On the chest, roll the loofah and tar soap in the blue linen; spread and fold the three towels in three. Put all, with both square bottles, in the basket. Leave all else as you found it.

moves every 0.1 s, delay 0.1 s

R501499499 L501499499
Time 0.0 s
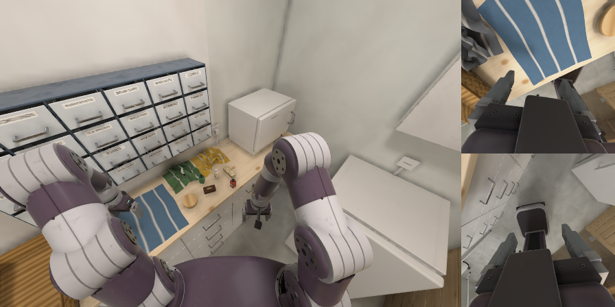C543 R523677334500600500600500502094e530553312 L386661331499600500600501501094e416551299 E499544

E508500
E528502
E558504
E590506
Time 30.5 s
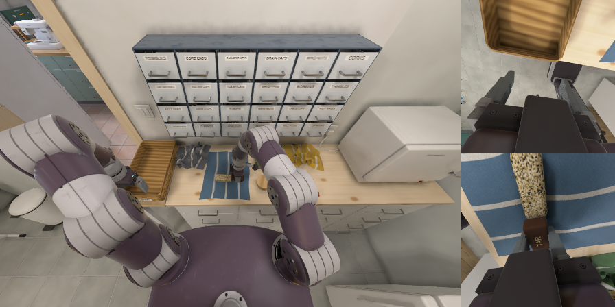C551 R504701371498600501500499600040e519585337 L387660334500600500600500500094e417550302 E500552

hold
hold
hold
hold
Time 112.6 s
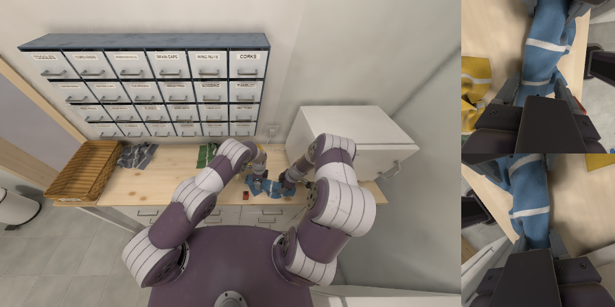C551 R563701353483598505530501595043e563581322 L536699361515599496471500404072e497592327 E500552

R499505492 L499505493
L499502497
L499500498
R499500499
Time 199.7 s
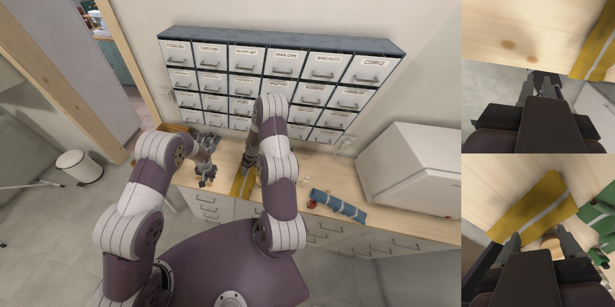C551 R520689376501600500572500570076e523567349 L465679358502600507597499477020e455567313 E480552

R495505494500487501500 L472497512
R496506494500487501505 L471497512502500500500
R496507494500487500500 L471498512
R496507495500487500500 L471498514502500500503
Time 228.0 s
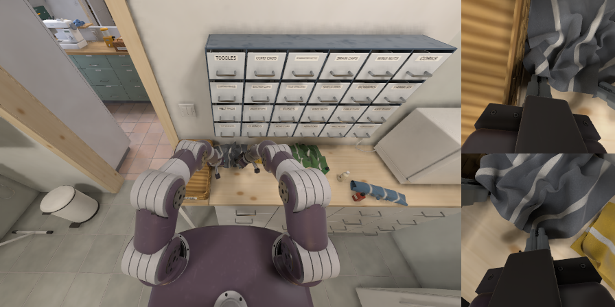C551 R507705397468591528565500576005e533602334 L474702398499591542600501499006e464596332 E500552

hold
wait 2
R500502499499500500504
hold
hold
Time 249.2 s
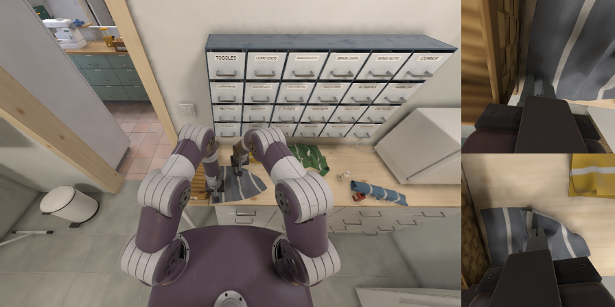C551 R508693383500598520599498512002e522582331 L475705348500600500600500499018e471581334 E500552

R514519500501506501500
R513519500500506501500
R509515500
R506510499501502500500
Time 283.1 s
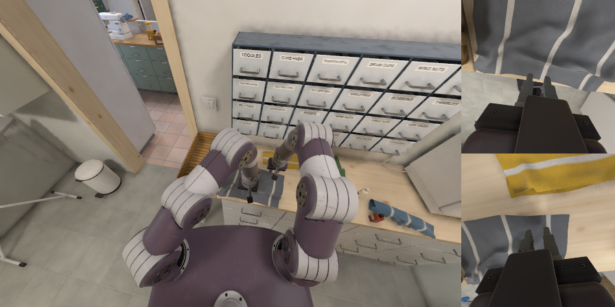C551 R557693377505598520598499482024e551576330 L518693346501600507598500478022e496574319 E500552

R513499494500504500500 L508499500501505499500 B494494523
R513499494500505500500 L508499500500505500500 B494494524
R513499493500505500500 L508499500500504500500 B495494524
R513499493500505500500 L508499501500504500500 B495494524
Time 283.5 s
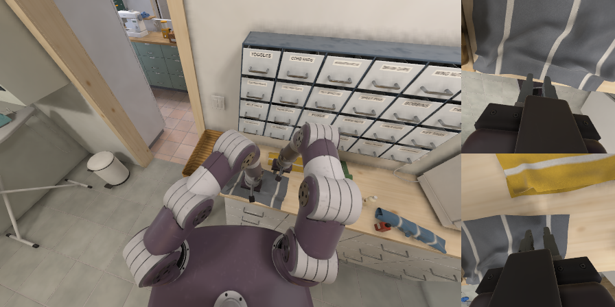C551 R563693375506598520597500475024e554576329 L521693347502600507596500471022e497575319 E500552

R513499494500505500500 L509499501500505500500 B494494525
R513499493500505499500 L509499500500505499500 B494494524
R513498492500505499500 L508499499500505499500 B494494524
R512498492500504500500 L508499500500504500500 B495494524
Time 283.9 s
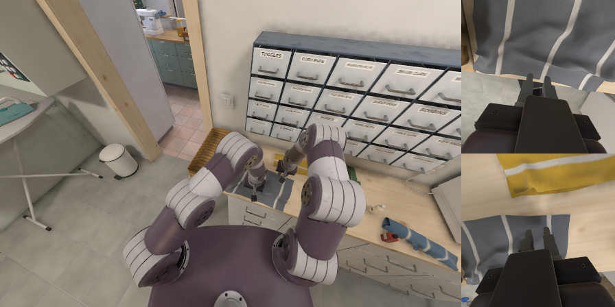C551 R569693372507598519595499468024e557575327 L525693347503600506594500465022e499576319 E500552

R512499493500504500500 L508500500500504500500 B495494524
R512500493500505500500 L509500500500505500500 B495494523
R511499493500505500500 L508499499500505500500 B495494522
R510498492500504499500 L507499499501504499500 B495495521
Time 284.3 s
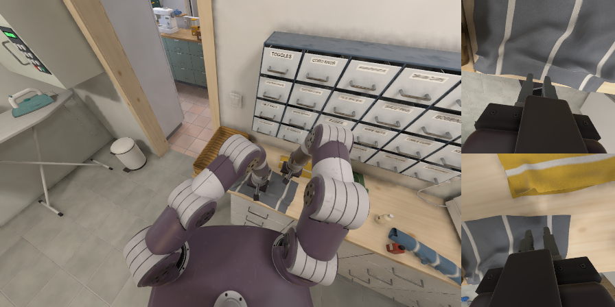C551 R575693369508598519592500461024e561575326 L530693347502600506591500458022e501578318 E500552

R510499492500504499500 L507499499501504499500 B495495521
R509499493500504500500 L506499498500504500500 B495495520
R509498493500504500500 L507499499500503500500 B495495519
R509499493500503500500 L507499499500503500500 B496495518
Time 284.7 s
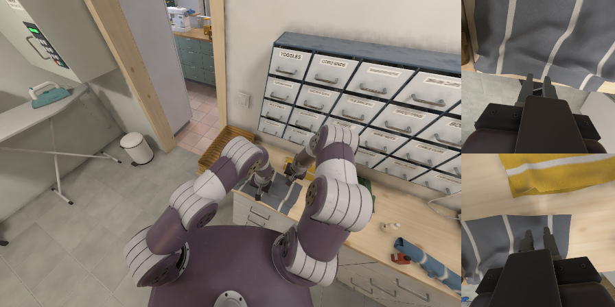C551 R580693366510598518590500456024e563574324 L533693347503600506588500453022e502579317 E500552

R508499493500503500500 L506499498500503500500 B496496517
R507499493500503499500 L505499499500503499500 B496496515
R506498494500503499500 L504499499500503499500 B497496514
R505499494500503500500 L504499499500503500500 B497497513
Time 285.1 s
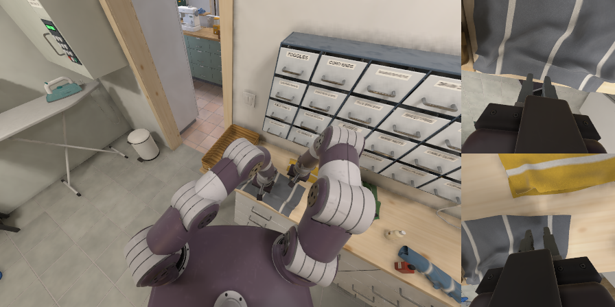C551 R583693364511598518588499452024e565574323 L536693347504600506586500449022e503580317 E500552

R505499495 L504499499 B497497512
R504499495500502500500 L503499498500502500500 B498497511
R504499496 L502499498 B498498509
R503499497500501500500 L502500499500502500500 B498498507
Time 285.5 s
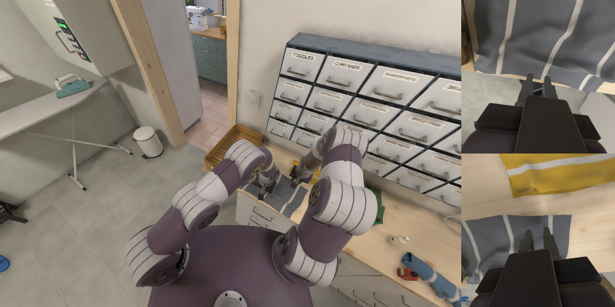C551 R585693362511598518586500449024e566574322 L537693347504600506584500446022e504581316 E500552

R501498497500501500500 B499498506
R501499497 L500499499 B499499505
R501499498500501499500 L500499499
B499500501
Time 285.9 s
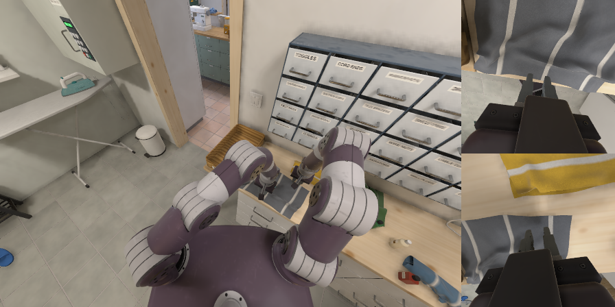C551 R586693361511598517585499448024e567574322 L538693347504600506584500445022e504581316 E500552

hold
hold
hold
E499500
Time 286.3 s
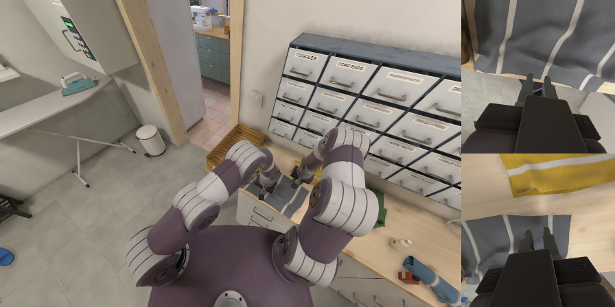C551 R587693361512598517585499448024e567574322 L538693347504600506584500445022e504581316 E500552

E487500
E463500
E437500
E425500
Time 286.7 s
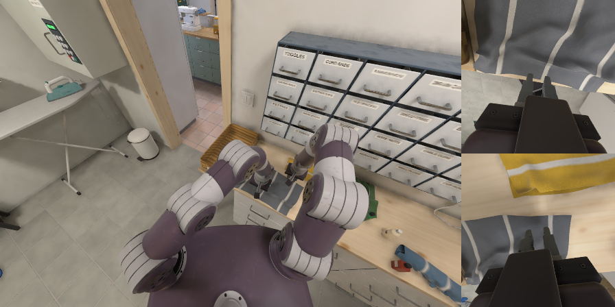C551 R570693372509598519591499459024e555574330 L524693351503600506590500456022e494581317 E493552

E436500
hold
hold
hold
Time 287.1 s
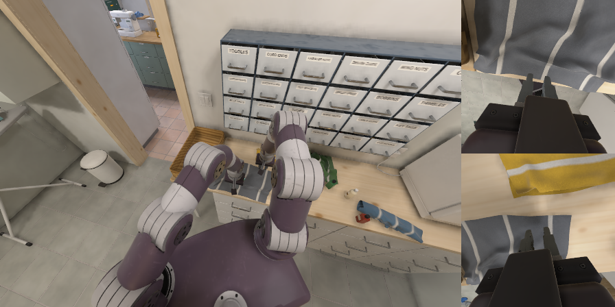C551 R539693385505598520598499480024e534574341 L499693355501600507597500477022e477581314 E480552

hold
hold
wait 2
R494499502 L498500499
R488499506501501500500 L496501499501500500500
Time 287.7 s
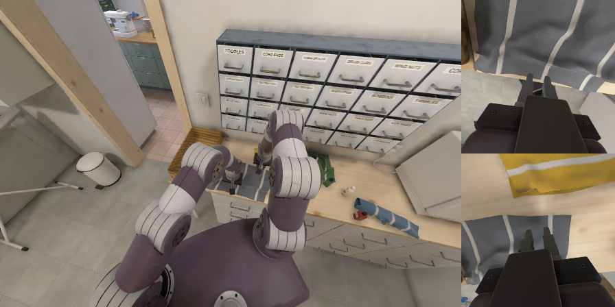C551 R538693386505598520598499480024e533574341 L498693355501600507597500477022e476581314 E480552

R480501511501502500500 L493503499502501499500
R473503515501502500500 L491504499503501499500
R471505515501502500500 L492507499504501499500
R471507514501502501500 L493509498
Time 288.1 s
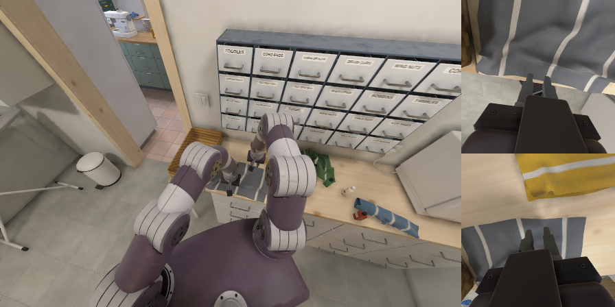C551 R529694391506598521597499478024e528577343 L495695355502599510597500476022e476581315 E480552

R473508511 L495510498503500499500
R474510509 L496511498504500499500
R475516508501500500500 L497513497
R478520506 L498514497502500500500
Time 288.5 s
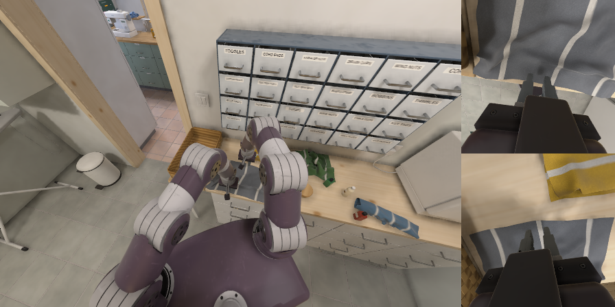C551 R517699396506598521597500476024e521583345 L494700355504599514597500476022e475583316 E480552

R484517503 L498512498502500500500
R490512501 L499508498502500499500
R496505500
R498501499 L499502497
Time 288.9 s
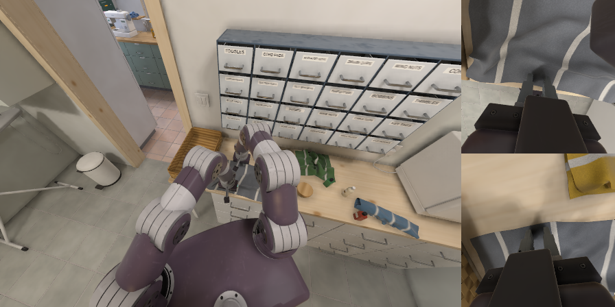C551 R511706398506597522597500476024e516591348 L493704355504598517597500476022e476587317 E480552

R500501499500500500497
hold
hold
hold
R500501500 L500502498
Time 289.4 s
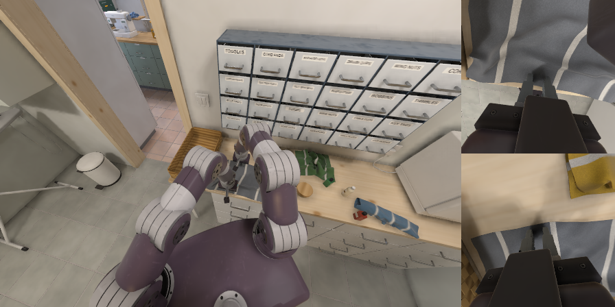C551 R511706398505597522597500476021e516591348 L493704355505598517597500476022e476587317 E480552

R500501501 L502502497
R501501502501500500500 L504502496
R502501504 L506502495
R502501505502500499500 L507502495
